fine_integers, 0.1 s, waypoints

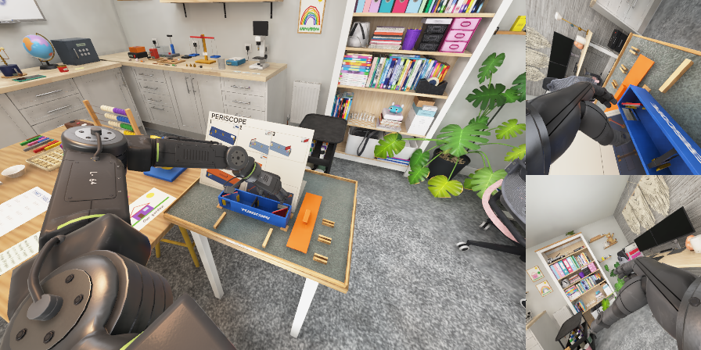R 432 -371 366, 62 77 -15, 77 -56 31, 81, tips 13 -10 103, 18 89 104, 3 90 105, -11 90 102, -24 88 86. L 506 335 106, 36 7 -93, -30 95 -4, 54, tips 12 -7 105, 20 -73 106, 5 -76 106, -9 -34 55, -18 -33 50. Base. Head 40 39. Camera 118 55 592, 60 49 -63, 64 -77 0
43236,-37075,36582,-17649,-12138,-17617,8060,1253,-1035,10329,1775,8898,10427,330,8962,10528,-1055,8990,10218,-2366,8784,8576,50629,33484,10603,-4334,27307,208,5431,1239,-744,10455,1998,-7276,10563,501,-7594,10555,-861,-3424,5499,-1806,-3261,4981,0,0,0,6912,6839

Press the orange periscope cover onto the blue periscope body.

43212,-37043,36603,-17638,-12149,-17636,8060,1252,-1034,10329,1776,8898,10428,330,8961,10529,-1056,8989,10218,-2367,8784,8577,53658,26347,9974,-4243,27694,316,4043,1233,-1522,10462,1999,-6952,10471,500,-7200,10459,-865,-3428,5514,-1783,-3270,4964,-5,31,-7,6886,6844
